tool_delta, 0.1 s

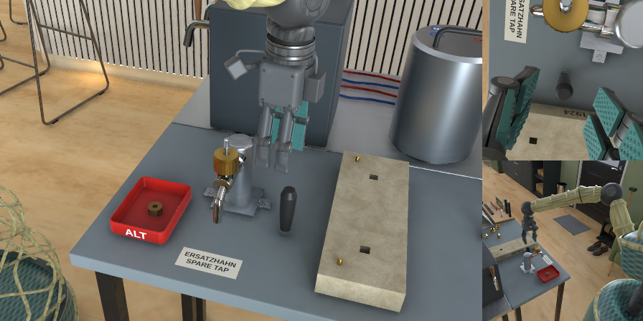R 71 420 614, 0 100 -1, 40 1 92, 56. Camera 595, 2 59 81, 100 -3 0

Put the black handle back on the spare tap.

R488503525499499451500
